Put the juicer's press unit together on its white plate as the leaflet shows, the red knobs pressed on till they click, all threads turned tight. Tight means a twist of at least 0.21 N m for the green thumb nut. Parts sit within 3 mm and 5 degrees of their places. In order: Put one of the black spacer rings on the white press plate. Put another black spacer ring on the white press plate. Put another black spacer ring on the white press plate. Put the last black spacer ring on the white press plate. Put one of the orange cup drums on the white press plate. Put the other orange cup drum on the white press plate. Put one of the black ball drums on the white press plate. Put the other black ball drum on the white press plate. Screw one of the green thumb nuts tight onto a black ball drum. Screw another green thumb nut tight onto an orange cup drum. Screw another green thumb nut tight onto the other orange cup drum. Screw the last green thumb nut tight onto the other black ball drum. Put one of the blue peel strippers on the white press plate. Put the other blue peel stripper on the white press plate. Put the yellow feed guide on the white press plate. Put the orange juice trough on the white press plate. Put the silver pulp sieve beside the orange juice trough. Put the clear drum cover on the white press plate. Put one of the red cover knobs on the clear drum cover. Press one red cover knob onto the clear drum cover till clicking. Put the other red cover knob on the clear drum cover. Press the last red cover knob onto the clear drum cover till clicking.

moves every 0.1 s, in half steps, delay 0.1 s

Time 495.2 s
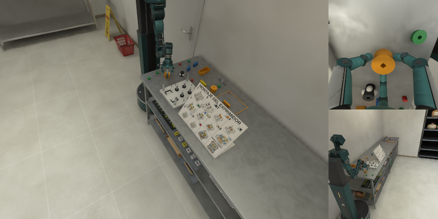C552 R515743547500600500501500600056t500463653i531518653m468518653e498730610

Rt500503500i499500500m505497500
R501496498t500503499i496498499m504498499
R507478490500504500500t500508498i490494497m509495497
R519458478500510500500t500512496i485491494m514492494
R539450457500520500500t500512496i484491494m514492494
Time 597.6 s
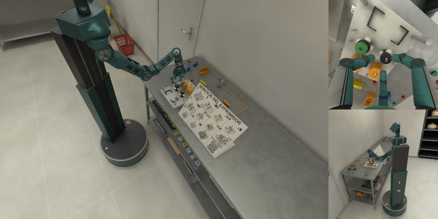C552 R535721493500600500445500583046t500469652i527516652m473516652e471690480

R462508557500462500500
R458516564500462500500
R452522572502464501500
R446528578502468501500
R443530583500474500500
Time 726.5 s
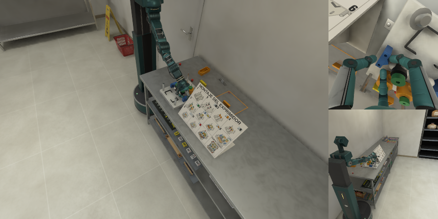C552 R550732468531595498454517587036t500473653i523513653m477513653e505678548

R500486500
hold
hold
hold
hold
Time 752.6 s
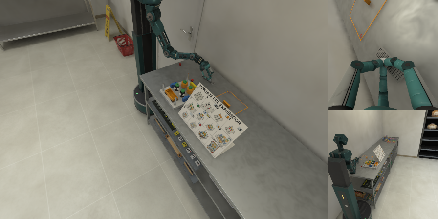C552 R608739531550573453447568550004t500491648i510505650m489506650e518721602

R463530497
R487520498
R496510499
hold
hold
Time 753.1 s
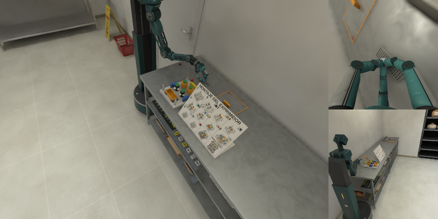C552 R601744530549573452448568551004t500491648i510505650m489506650e511725605

R500498500
hold
hold
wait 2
Rt500497502i497498498m504498499
Rt500492503i503502500m497501501
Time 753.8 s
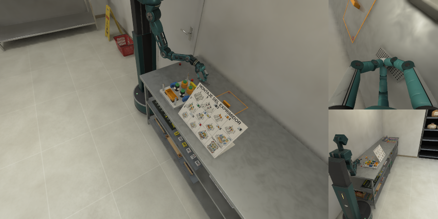C552 R601744530549573452448568551004t500491648i510506650m489506650e511725605

Rt500488504i508505502m493504502
Ri508505502m493504502
R500496500m494503502
R500478500503502502500t500495501i505503501m495503501
R501462498509506504500
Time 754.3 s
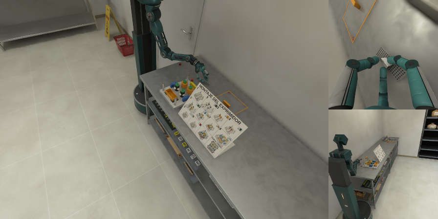C552 R601744530549573452448568551024t500479652i518510652m482510652e511725605

R502466497520510506500
R502482497526514511500
R503494495531518514500
R503498495531518514500
R502498494529518515500
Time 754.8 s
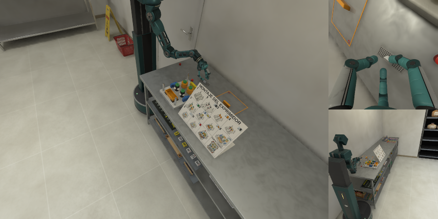C552 R601738529537586464450551570031t500476653i520512652m479512653e519720599

R501498496528520516500
R502498497528520516500
R503498495526522518500
R502500494526522518500
R503500495525520520500
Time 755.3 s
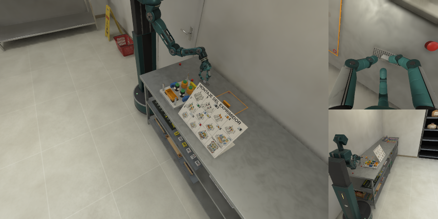C552 R601738529518597482459524588031t500476653i520512652m479512653e531708591

R502502494524520519500
R503502495520520516500
R501502496514516515500
R499502497511510512500
hold
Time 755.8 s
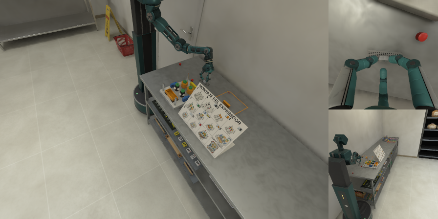C552 R601739528501600498473502596031t500476653i520512652m479512653e542692584

R500500500502502501500
hold
hold
R500504500500504500500
R502510501500510500500
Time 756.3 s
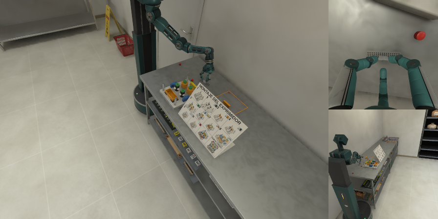C552 R601739528500600500474500597031t500476653i520512652m479512653e543688583

R502516501
R500520500t500504500i498499500m503499500
R500524500t500503499i497498499m503498499
R498522499t500506498i493496497m507496497
R500514500t500502500i497498500m503499500
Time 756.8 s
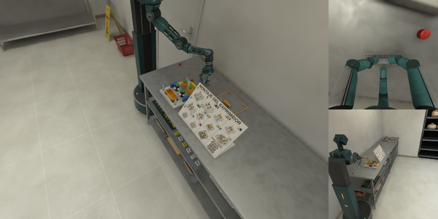C552 R601744528500600500478500598026t500479652i519511652m482511652e544688583

R500508500t500503499i497499499m503498499
R500504500t500500501i502501502m499501502
Rt500504501i498499501m503499501
Rt500503501
Rt500505500i496498500m504498500
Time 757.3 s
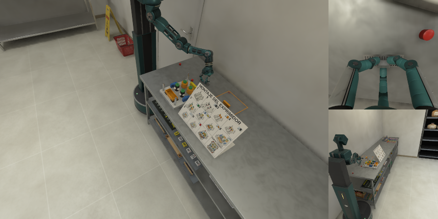C552 R601746528500600500478500598018t500483653i516509652m485509653e543688583

Rt500502500m502499500
Rt500504498i495497497m505497497
Rt500507496i492495495m509495494
R498496499t500509495i489494494m513493493
R492478494
R480458486i493496496m512493493
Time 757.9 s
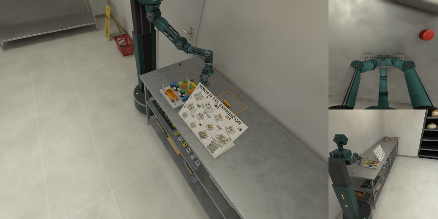C552 R601746528500600500478500598008t500489651i510506650m487507652e543688583

R454450471500504500500i494496496m512493493
R435448457
R423448450500506500500
R421450448500506500500
R420450447500506500500
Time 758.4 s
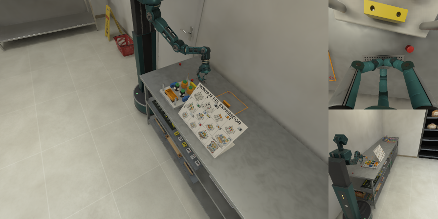C552 R589733520500600500481500598006t500490650i508505649m487508652e537692579

R420452450502506501500
R421450448502506501500
R421452448500506500500
R418460446500506500500
R416474445500508500500
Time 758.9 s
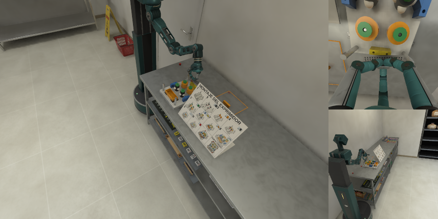C552 R568721506500600500487500599006t500490650i508505649m487508652e528692569

R413486443499508502500
R413496443499506502500
R412500442500506500500
R412500442500508500500
R413506443500508500500
